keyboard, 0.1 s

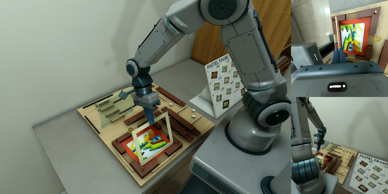R 44 550 521, 25 91 -34, -60 42 68, 1. Base. Camera 731, 3 63 77, 100 -4 0

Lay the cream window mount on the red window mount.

> f1 s2 x1
